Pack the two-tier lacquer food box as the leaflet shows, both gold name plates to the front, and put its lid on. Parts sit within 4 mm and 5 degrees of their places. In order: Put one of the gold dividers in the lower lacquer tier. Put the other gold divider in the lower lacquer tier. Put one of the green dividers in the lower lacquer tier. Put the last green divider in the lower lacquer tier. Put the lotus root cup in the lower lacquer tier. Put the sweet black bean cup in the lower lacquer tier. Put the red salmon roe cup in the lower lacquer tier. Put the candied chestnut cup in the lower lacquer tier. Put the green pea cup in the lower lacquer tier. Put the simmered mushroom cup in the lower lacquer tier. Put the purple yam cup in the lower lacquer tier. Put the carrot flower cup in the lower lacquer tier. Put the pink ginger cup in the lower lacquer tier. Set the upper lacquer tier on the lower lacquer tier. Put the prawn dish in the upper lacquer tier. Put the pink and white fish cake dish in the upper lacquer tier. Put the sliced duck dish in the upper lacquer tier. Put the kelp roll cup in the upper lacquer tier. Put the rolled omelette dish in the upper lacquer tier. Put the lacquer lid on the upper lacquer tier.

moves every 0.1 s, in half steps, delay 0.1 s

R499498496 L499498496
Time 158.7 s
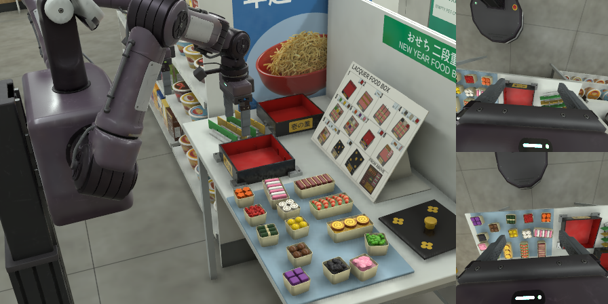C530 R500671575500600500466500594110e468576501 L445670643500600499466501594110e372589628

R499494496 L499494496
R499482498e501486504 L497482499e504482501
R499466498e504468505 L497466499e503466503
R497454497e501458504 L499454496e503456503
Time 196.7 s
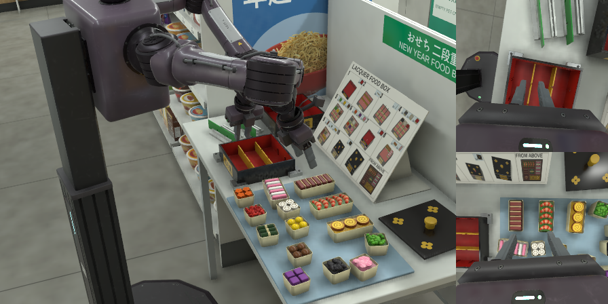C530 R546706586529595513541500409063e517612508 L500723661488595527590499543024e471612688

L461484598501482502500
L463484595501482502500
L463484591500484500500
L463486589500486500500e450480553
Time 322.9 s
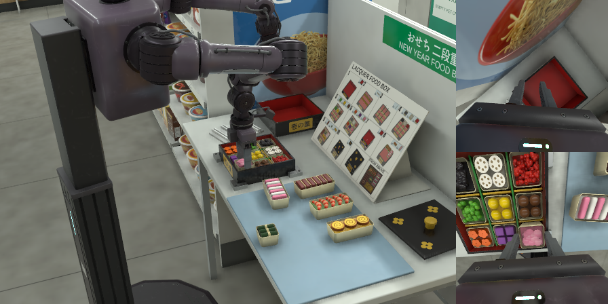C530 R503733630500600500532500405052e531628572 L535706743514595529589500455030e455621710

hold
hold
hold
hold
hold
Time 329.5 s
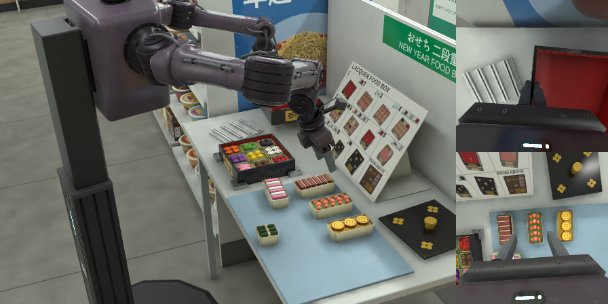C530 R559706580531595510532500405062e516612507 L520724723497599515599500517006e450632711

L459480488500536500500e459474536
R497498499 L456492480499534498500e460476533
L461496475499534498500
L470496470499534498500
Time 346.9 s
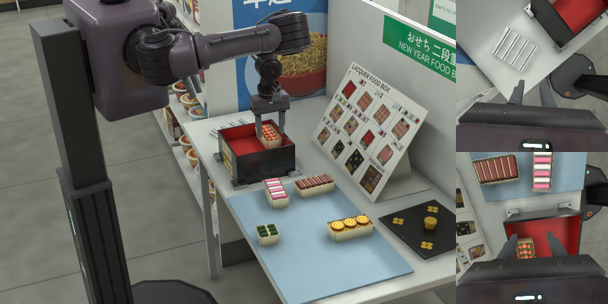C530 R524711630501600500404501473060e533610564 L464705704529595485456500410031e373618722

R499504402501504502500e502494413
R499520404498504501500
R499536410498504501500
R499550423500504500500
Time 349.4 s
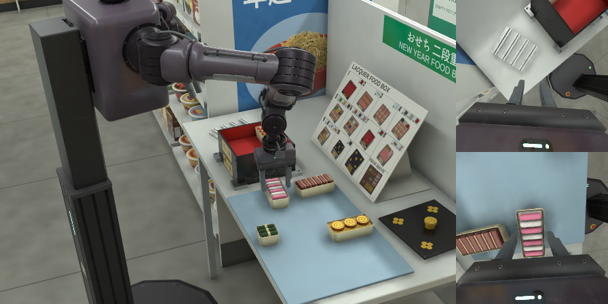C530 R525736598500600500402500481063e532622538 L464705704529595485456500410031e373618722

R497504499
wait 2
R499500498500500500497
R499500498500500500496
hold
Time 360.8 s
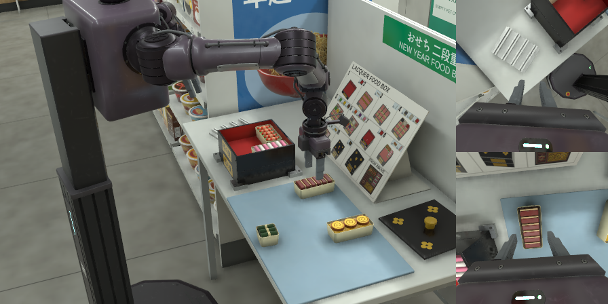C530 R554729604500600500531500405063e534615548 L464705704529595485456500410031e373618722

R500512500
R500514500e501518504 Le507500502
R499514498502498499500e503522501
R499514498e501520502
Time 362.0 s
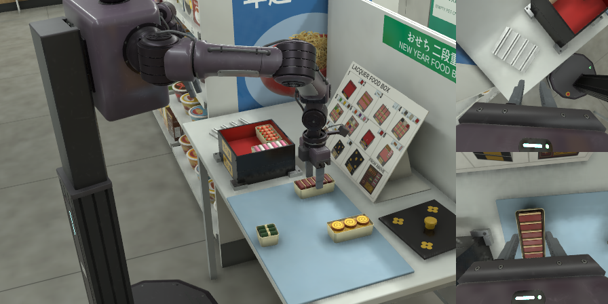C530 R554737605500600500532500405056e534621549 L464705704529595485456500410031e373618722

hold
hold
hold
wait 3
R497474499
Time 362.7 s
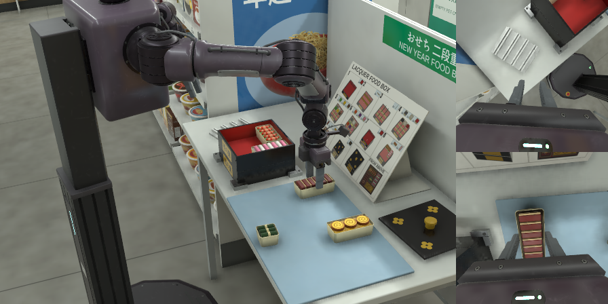C530 R554737605500600500532500405053e534621549 L464705704529595485456500410031e373618722

R499446498
R499418498
R496402499
R490398507
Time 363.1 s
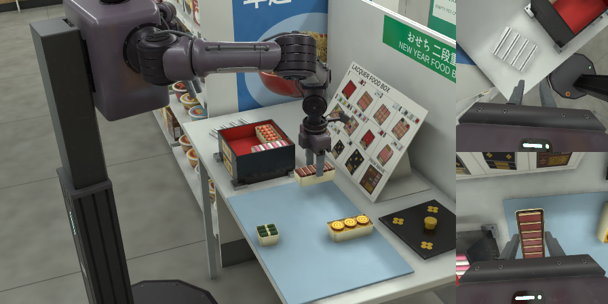C530 R554720605501600500532500405053e533613544 L464705704529595485456500410031e373618722

R479408519e496452501
R457440543
R437474566
R428492577
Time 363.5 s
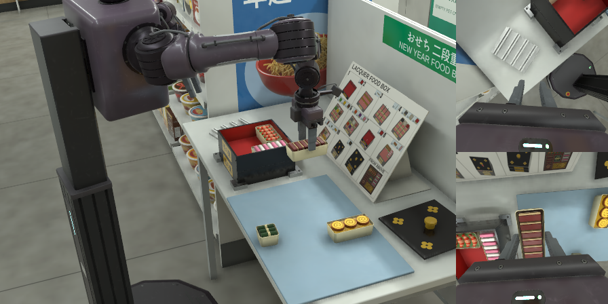C530 R545707614501600500532500405053e533606548 L464705704529595485456500410031e373617722

R428498577
R426498573
R426498573
R425498576e491506580
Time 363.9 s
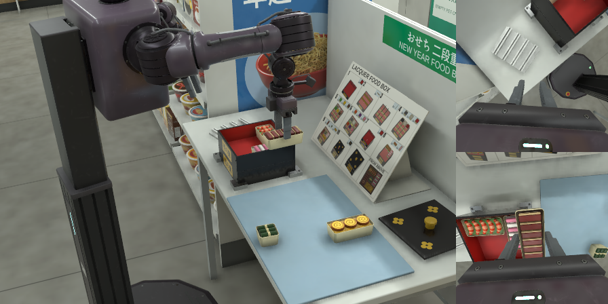C530 R529707632501600500532500405053e533608564 L464706704529595485456500410031e373617722

R427498575e486504582
R427498575e480506584
R428498573
R430498572503502501500e469500581
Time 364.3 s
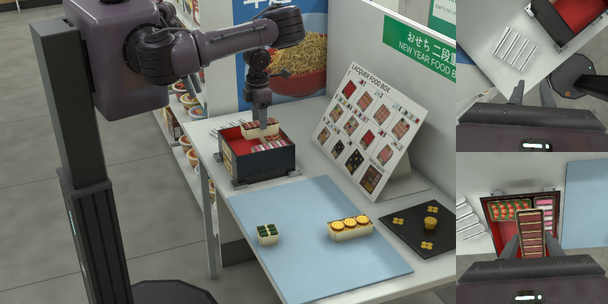C530 R512707649500600500532500405053e529610583 L464705704529595485456500410031e373618722

R435500566e462490579
R450510549e464500566
R468516531
R485512511
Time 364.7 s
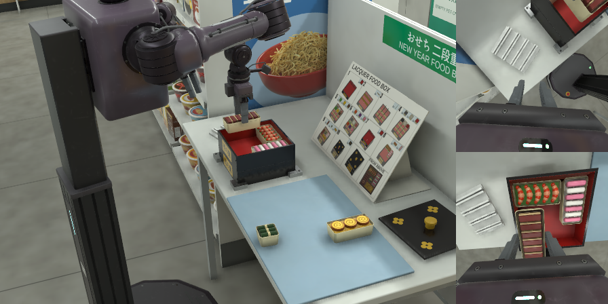C530 R501709661500600500531500405053e522610596 L464706704529595485456500410031e373618722

hold
R501498496
hold
hold
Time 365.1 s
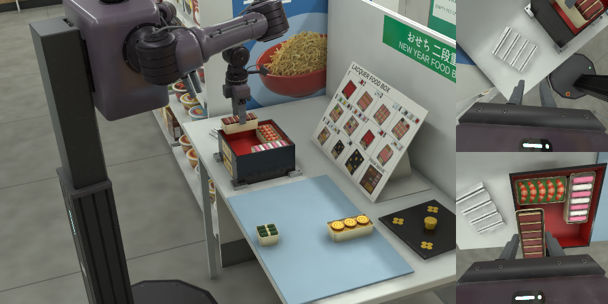C530 R500710661500600501531501405053e522610596 L464705704529595485456500410031e373618722

R499500498499500498500
R501506496
R500516494
R501524496
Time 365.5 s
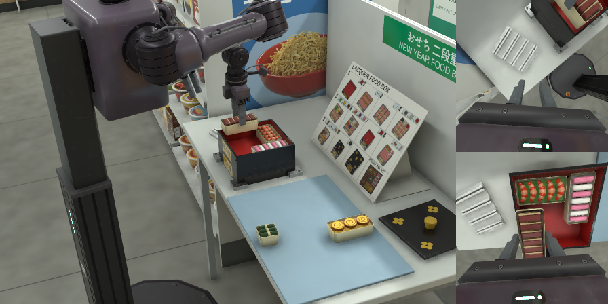C530 R501712661501600500531500405053e521611597 L464706704529595485456500410031e373618722

R499530498
R497532499
R497524497
R499514496500500500506
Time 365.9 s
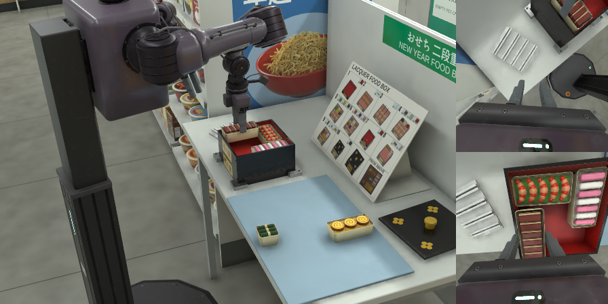C530 R501719661501600500531500405053e521615598 L464706704529595485456500410031e373618722

hold
hold
R499498498
hold
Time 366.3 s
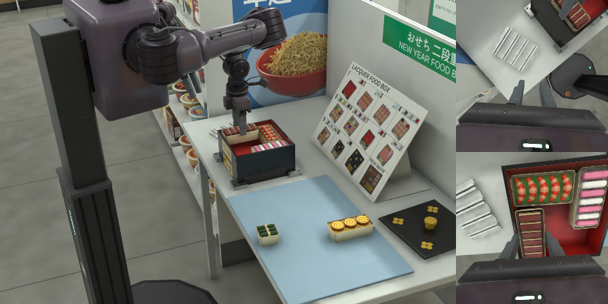C530 R501720661500600500531500405059e521616598 L464705704529595485456500410031e373618722

hold
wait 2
R500476492
R501456483500502500500
R504458459500514500500
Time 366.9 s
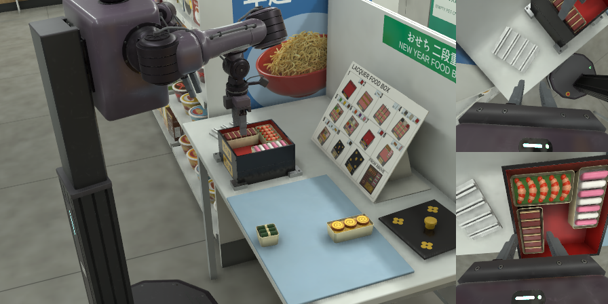C530 R501716660500600500531500405059e522613596 L464706704529595485456500410031e373618722

R507472435500528500500
R511484419500534500500
R511494415500536500500
R510500417500536500500e522500437
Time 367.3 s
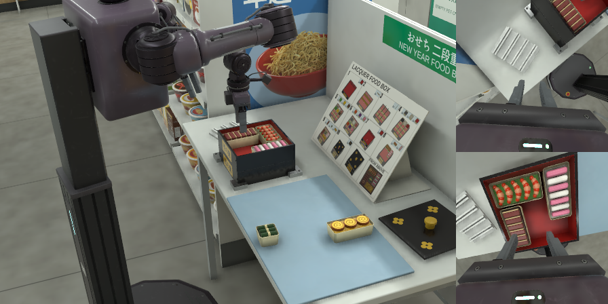C530 R503711646501600500511500401059e529612581 L464705704529595485456500410031e373618722

R508500418498534501500
R508498418498534501500
R509500415500536500500
R511500415500536500500
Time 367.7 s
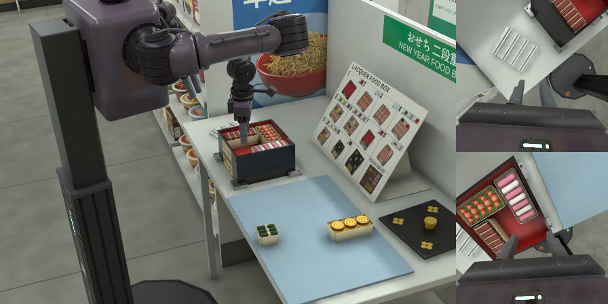C530 R505711628501600500483500401059e533612565 L464706704529595485456500410031e373618722

R509500415500536500503
R507504416500536500500
R508510418500534500500e493504418
R510514417498534501500e488504422
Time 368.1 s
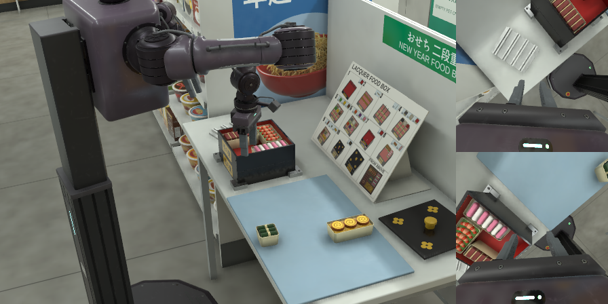C530 R507712610500600500456500410059e533613545 L464705704529595485456500410031e373618722

R511514419498536501500e483506417
R511516419500536500500e475506413
R510520417500534500500
R508520418500534500500
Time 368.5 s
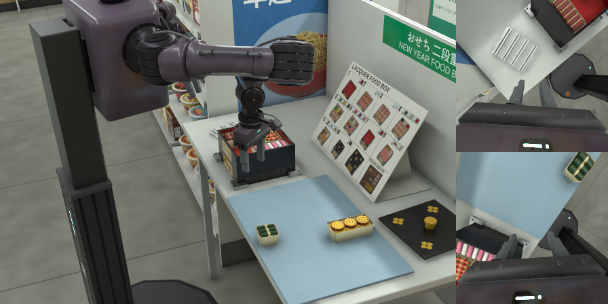C530 R510716592500600500434500425062e528615526 L464705704529595485456500410031e373618722

R509518420500536500500
R509520420500536500500
R509520420500534500500
R509518420500534500500
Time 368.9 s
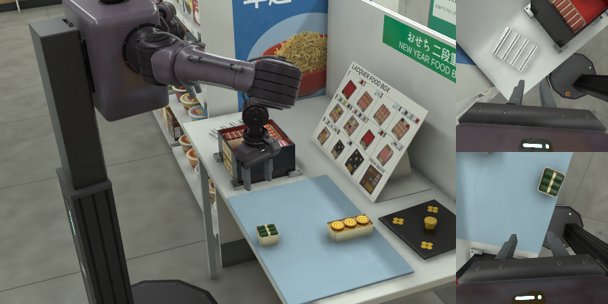C530 R512720574500600500416500446062e515618506 L464705704529595485456500410031e373618722

R509518422500536500500
R509520422498534501500
R509518426497532499500
R507514441499522498500
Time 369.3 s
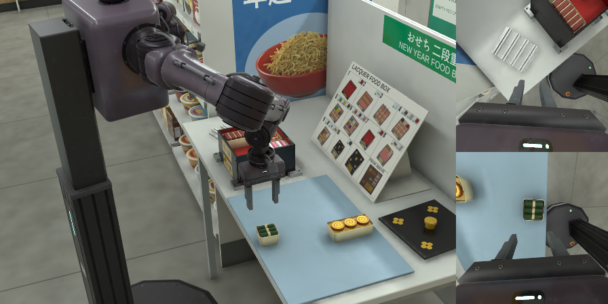C530 R515725557499600499404499471062e500619492 L464705704529595485456500410031e373618722

R505510456500512500500
R504504478
R500500494
hold
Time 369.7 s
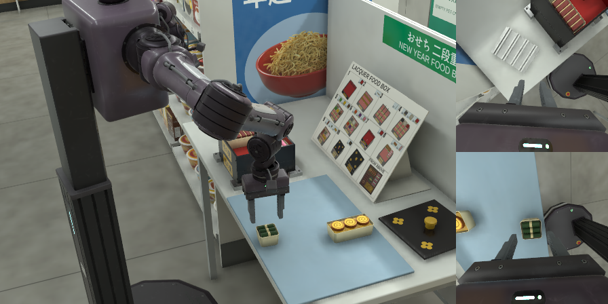C530 R516727549499600500402499479062e495619489 L464705704529595486456500410031e373618722

hold
hold
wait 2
R498500501
hold
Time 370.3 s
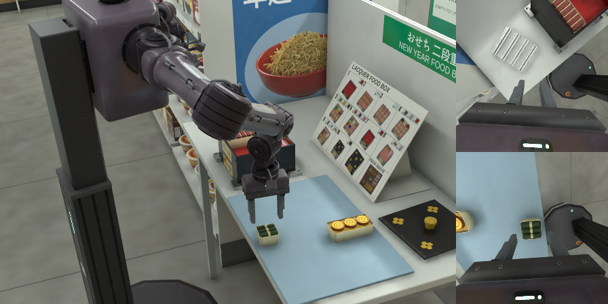C530 R516727549499600499402499479062e495619489 L464705704529595485456500410031e373618722

hold
hold
R497504499
R497512499
R500514500
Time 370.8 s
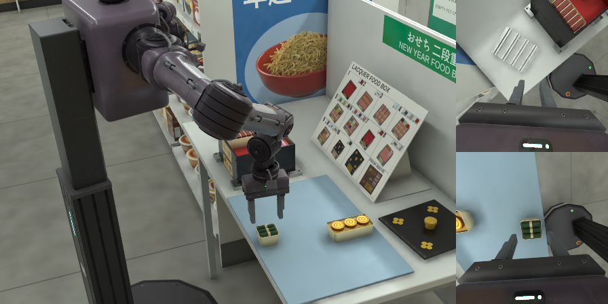C530 R516728549499600499402499479062e496619490 L464705704529595485456500410031e373618722

R500514500
R500514500501500497500
R500514500501500497497
R497514499
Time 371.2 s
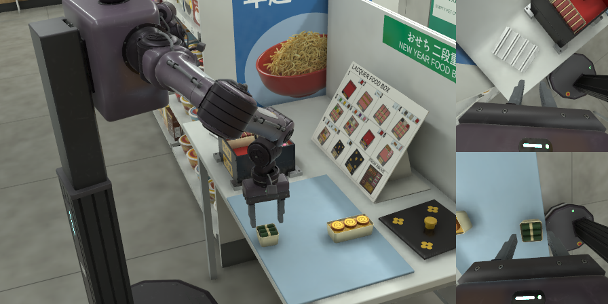C530 R516731549500600500402500479062e497619491 L464705704529595485456500410031e373618722

R497514499500500500496
R500514500
R500514500
R497514499
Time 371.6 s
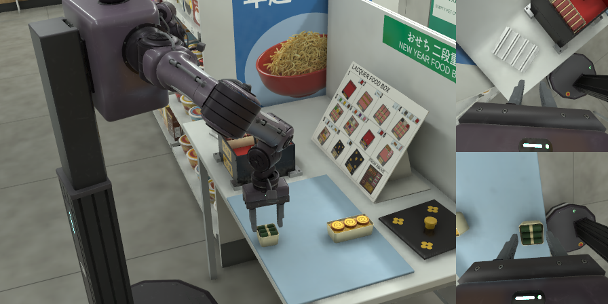C530 R516734549500600500402500478058e500620492 L464705704529595485456500410031e373618722

R497512499
R497506499
hold
hold
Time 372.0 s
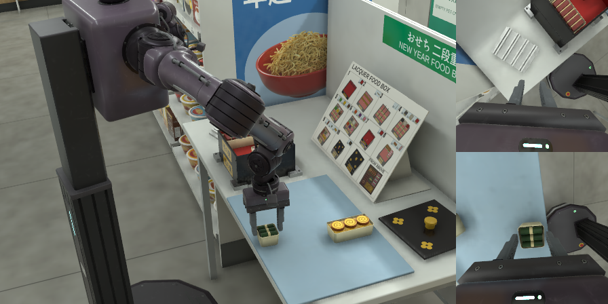C530 R516737549500600500402500479058e500620493 L464705704529595485456500410031e373618722

R500500500500500500497
R500500500500500500496
hold
R497498499
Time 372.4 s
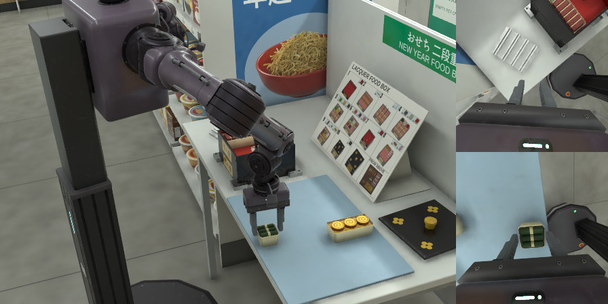C530 R516737549500600500402500479055e501620493 L464705704529595485456500410031e373618722

hold
R497498499500500500497
hold
hold
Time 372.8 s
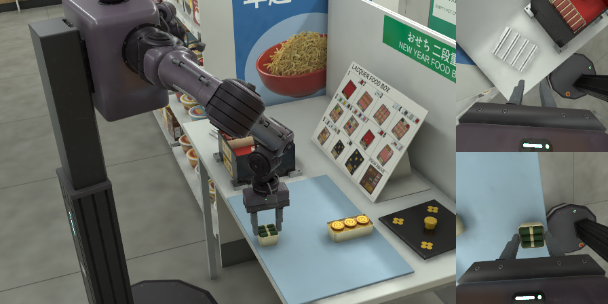C530 R516737549500600500402500479052e501620493 L464705704529595485456500410031e373618722

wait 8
R500486500
R500474500
R497480499
hold
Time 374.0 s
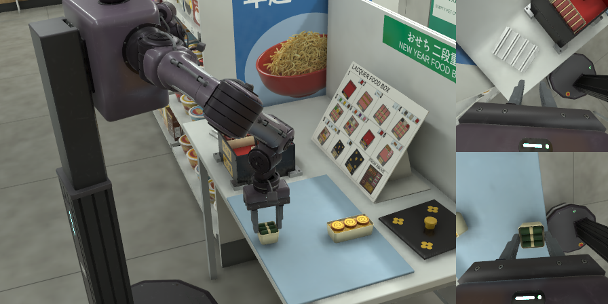C530 R516733549500600500402500479052e498619491 L464705704529595485456500410031e373618722

hold
hold
R498478501
R499456503
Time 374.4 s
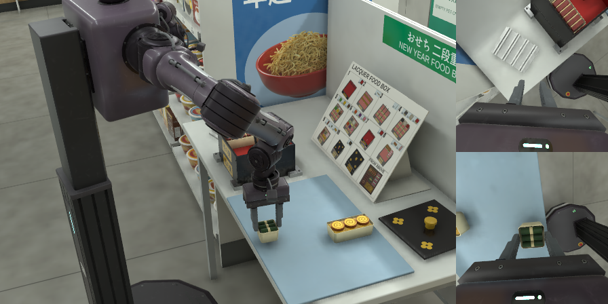C530 R516733549500600499402500479052e497619491 L464705704529595485456500410031e373618722

R497440509
R497436524
R497448545500498500500
R497466566
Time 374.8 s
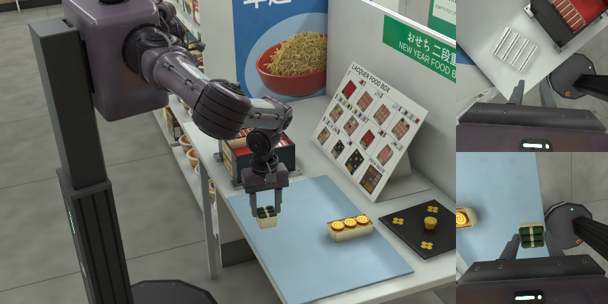C530 R516720553500600500402500478052e497619491 L464705704529595486456500410031e373618722

R498478574500498500500
R496484576500498500500
R494484575500498500500
R494484575500496500500
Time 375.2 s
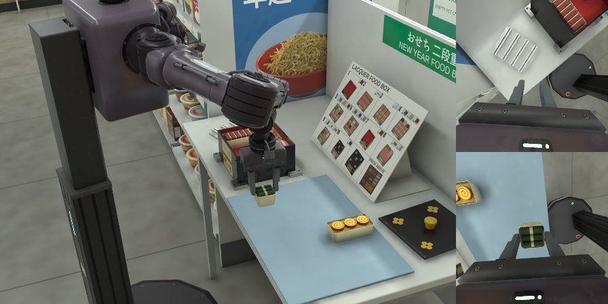C530 R516715570500600500403500477052e514618504 L464706704529595485456500410031e373618722

R496484575
R496484575502498499500
R496484575
R496484575500498500500e545488584
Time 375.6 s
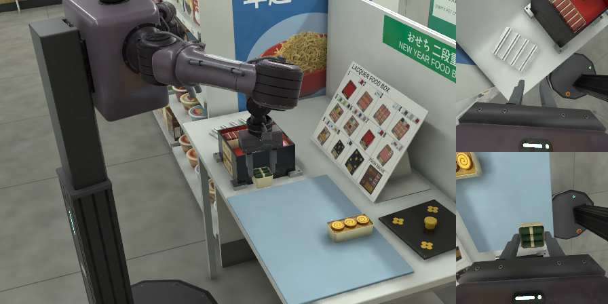C530 R515712587500600500403500475052e526618521 L464705704529595485456500410031e373618722

R496484575500496500500e539476593
R496484575e530476583
R496484575e522472585
R496486575500498500500e517476587
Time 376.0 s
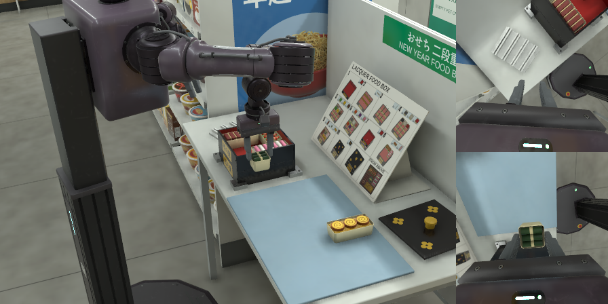C530 R514709604500600500404500473052e533612541 L464705704529595485456500410031e373617722

R498490574500496500500e510488585
R496492575e505496578
R496496575502498499500e501498577
R496498575502498499500e495500579
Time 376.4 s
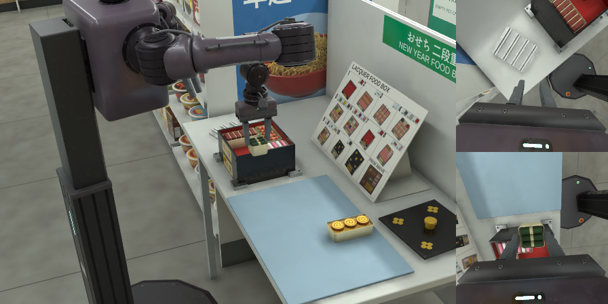C530 R513707621500600499404500471052e534611559 L464705704529595485456500410031e373617722

R496500575e491488578
R498500574502498499500e486482576
R498498574502496499500
R496502568
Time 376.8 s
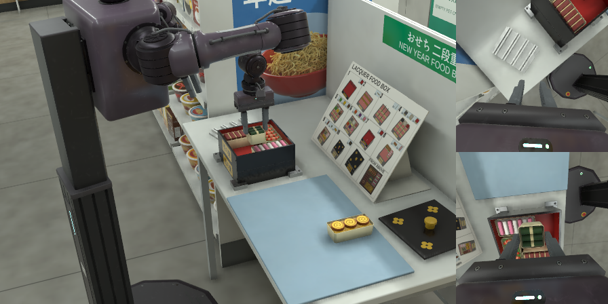C530 R513707639501600500405501470052e531608576 L464706704529595485456500410031e373618722

R497510551500498500500
R499516530
R499512511
hold
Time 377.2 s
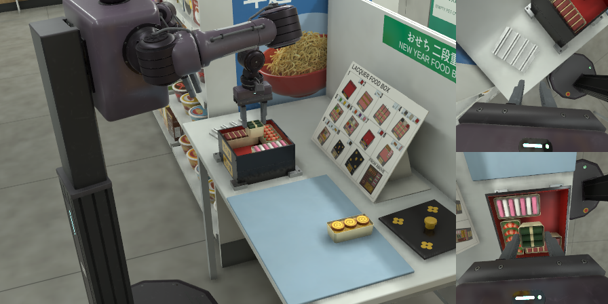C530 R512710649500600500405500468052e528611584 L464706704529595485456500410031e373618722

R499498496
hold
R499498498
hold
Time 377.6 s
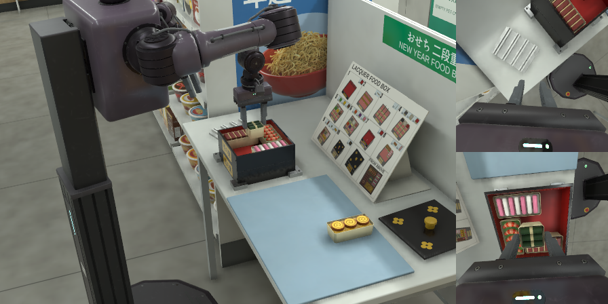C530 R512710649500600500405500468052e528611584 L464705704529595485456500410031e373618722

hold
R501498496
hold
hold
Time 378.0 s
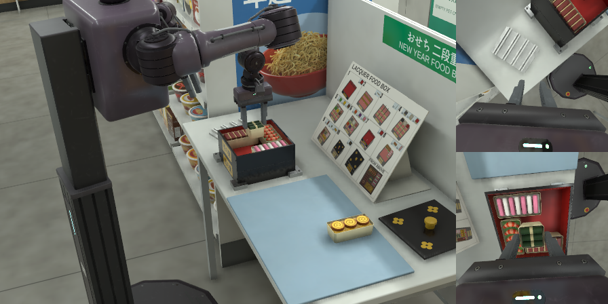C530 R512710649500600500405500468052e528611583 L464705704529595485456500410031e373618722

hold
R499504496
R499510496
R497520499
R497530499
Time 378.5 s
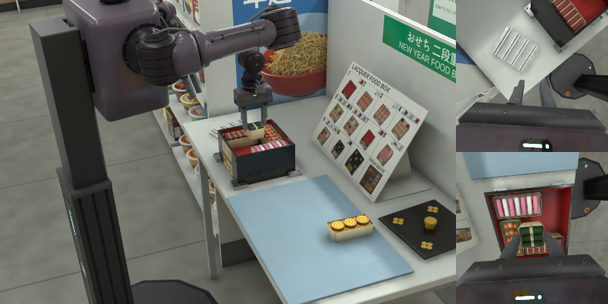C530 R512712649500600500405500468052e528613584 L464705704529595485456500410031e373618722

R499538498
R499538496
R499528496
R499518496501500502506
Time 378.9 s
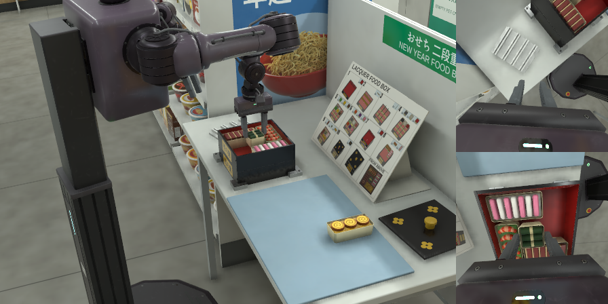C530 R512720649500600500405500468052e528617585 L464706704529595485456500410031e373618722

R499508498
hold
R499498498
hold
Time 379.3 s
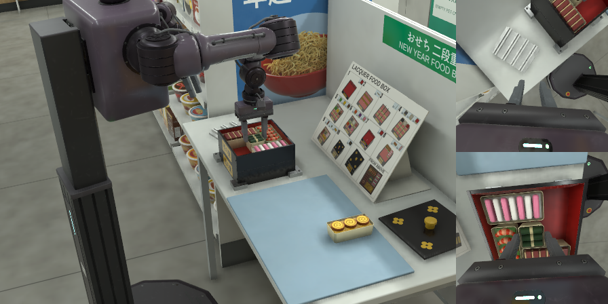C530 R512722649500600500405500469058e528618585 L464705704529595485456500410031e373618722

hold
hold
hold
R501474496e502482499
R503450489500504500500e505468488
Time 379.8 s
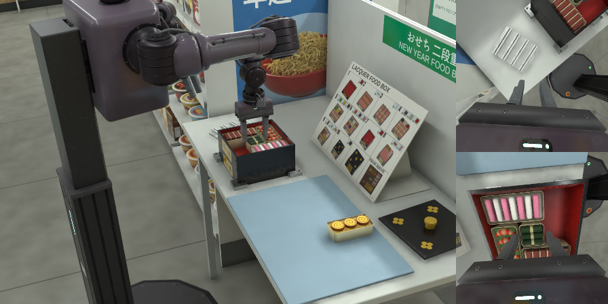C530 R512721649499600500405499469058e528617585 L464705704529595485456500410031e373618722

R517450467500516500500e514468464
R530464442500530500500
R541478429500536500500
R545494421500536500500
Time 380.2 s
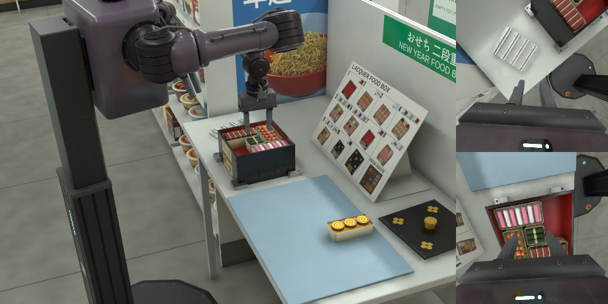C530 R517712641500600500401500484058e532612572 L464706704529595485456500410031e373617722

R546500419500538500500
R544500419500538500503
R543500422500536500500e501498429
R545504421500536500500
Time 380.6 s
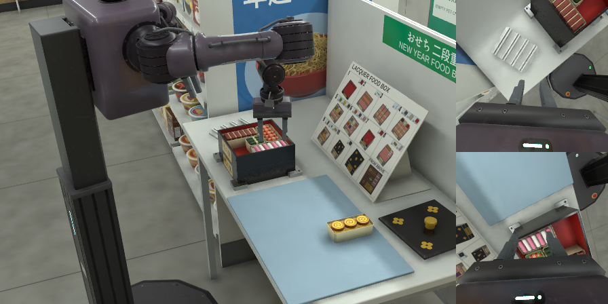C530 R528711623500600500401500513058e534612554 L464705704529595485456500410031e373617722

R545508421500538500500
R545514421500538500500
R545516421500536500500
R545516421500536500500e485506444
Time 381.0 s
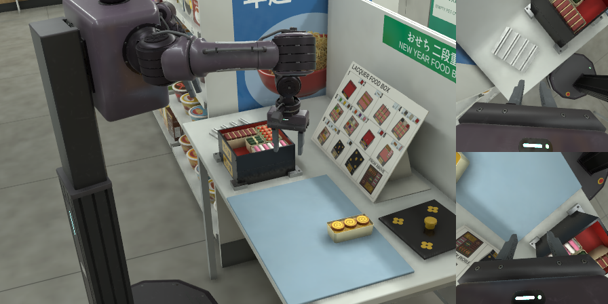C530 R538714606500600501409500541061e532614537 L464705704529595485456500410031e373618722

R545516421498538501500e485502446
R545516423499538498500e482508449
R543518424499538498500e481510453
R543518422500536500500e481508458
